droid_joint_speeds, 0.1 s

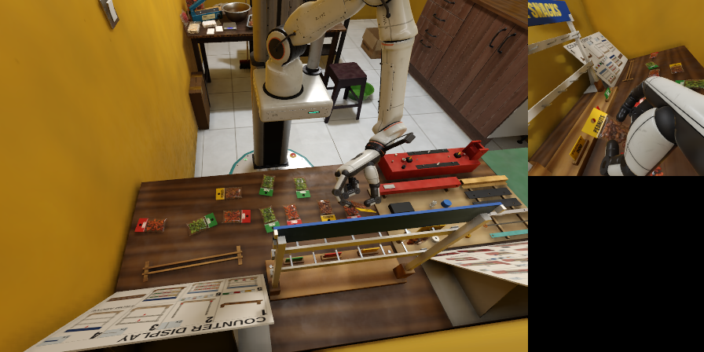R joints -42 44 117 120 -79 66, 609 145 93, 82 -8 -56, -6 -100 6, 24, tips 23 34 155, 24 95 156, 9 64 89, -14 60 80, -31 59 73. Torso joints 574. Base. Camera 940 -200 743, -60 9 -79, 13 99 1

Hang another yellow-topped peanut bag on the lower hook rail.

[0.15, 0.42, -0.48, -0.65, -0.42, 1.01, 0.93, 0.000, 0.000, 0.000, 0.000, 0.000, 0.000, 0.000, 0.000, 0.000, 0.000, 0.000, 0.000, 0.000, 0.000, 0.000, 0.000, 0.000, 0.000, 0.00]
